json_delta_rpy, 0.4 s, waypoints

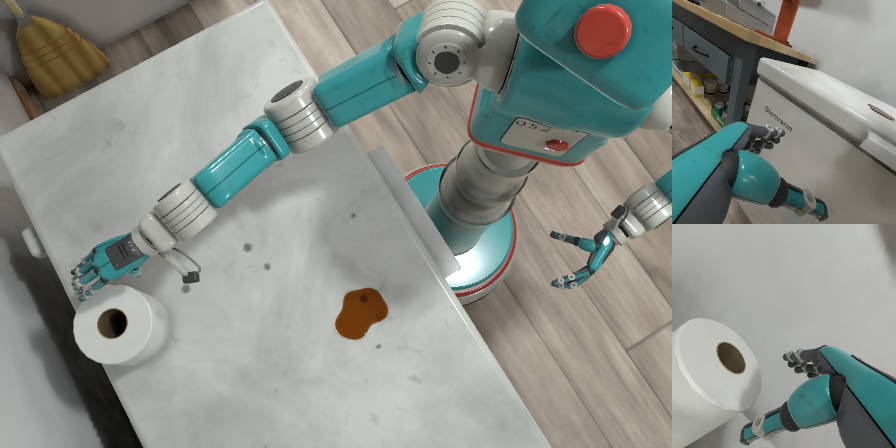R 407 -513 983, 35 -36 -86, 61 -61 50, 63, tips 10 -8 81, 14 69 82, 3 70 83, -8 70 80, -19 69 68. L 182 106 817, 20 -93 -31, -96 -25 14, 63, tips 10 8 81, 14 -69 82, 3 -70 83, -8 -70 80, -19 -69 68. Camera 448 -182 1865, -22 -6 -97, -25 97 -1

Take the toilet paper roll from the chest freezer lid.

{"right": {"position": {"x": 23.2, "y": 37.5, "z": -26.9}, "rotation": {"roll": 3.2, "pitch": 2.7, "yaw": 4.5}}, "left": {"position": {"x": 0.1, "y": 0.7, "z": -0.1}, "rotation": {"roll": -0.1, "pitch": -0.1, "yaw": 0.0}}}
